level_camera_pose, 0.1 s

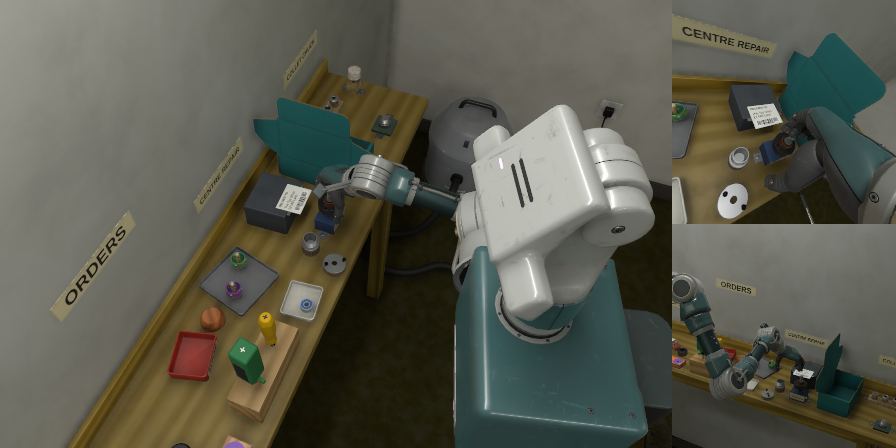R -18 1033 818, -15 99 -3, -41 -4 91, 73, tips 15 3 124, 21 90 126, 4 90 125, -13 91 121, -28 92 108. Base. Camera 1185, 0 81 59, 100 0 0
R495758455485599497459496591073t500500500i500500500m500500500r500500500l500500500 B500500500

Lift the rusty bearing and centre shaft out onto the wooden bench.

R495761463481598495447494584072l500499500
